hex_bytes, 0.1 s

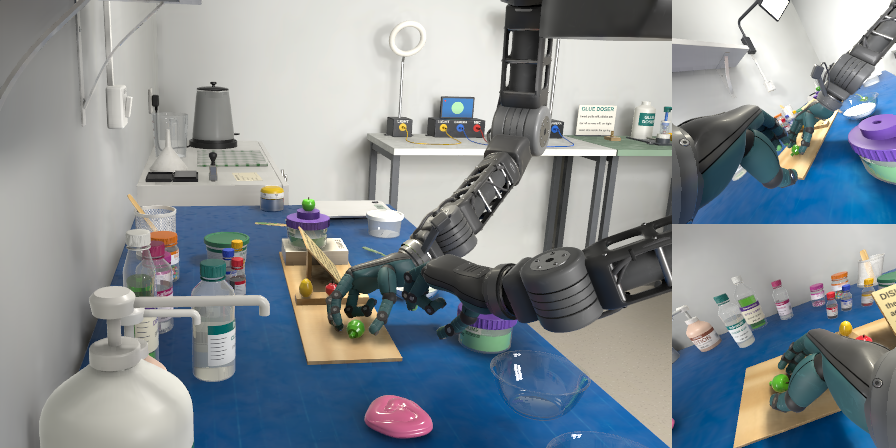R 45 406 972, -25 63 -73, -95 0 32, 40, tips 15 19 125, 23 74 126, 7 75 125, -10 40 66. L 140 350 872, -30 82 48, 63 55 -55, 38, tips 15 -20 124, 24 -73 125, 6 -73 125, -10 -40 66. Base. Camera 433, 1 25 97, 100 -3 0

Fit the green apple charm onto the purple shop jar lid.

800800800800800800B007FF8267F98007D87F98007E1800800800800800800800800800800995800800800800800800800800800800800800800800800
